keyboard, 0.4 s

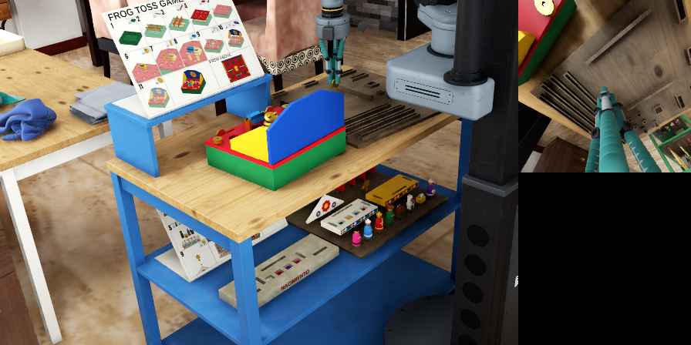R 179 684 1899, 0 100 1, -66 0 75, 10. Base. Camera 816, -4 46 89, 100 8 0

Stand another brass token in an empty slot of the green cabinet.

> a82 r11 s45 q2 x10
